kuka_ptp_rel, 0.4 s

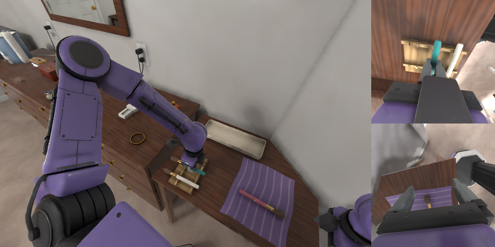R joints 118 63 54 127 -60 -88 -6, 401 -228 86, 0 0 -100, -100 -3 0, 94. L joints 137 36 24 127 -59 -53 -8, 395 209 48, 0 1 -100, -99 -11 0, 13. Torso joints 708. Base. Camera 117 47 630, 58 41 -71, 57 -82 0

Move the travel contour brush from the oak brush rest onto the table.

R: PTP_REL {A1 -0.10, A2 -0.14, A3 0.02, A4 -0.19, A5 0.02, A6 0.07, A7 -0.09}
L: PTP_REL {A1 -4.62, A2 -10.69, A3 10.67, A4 -7.15, A5 8.76, A6 -2.22, A7 3.12}
L: GRIP(0.4)
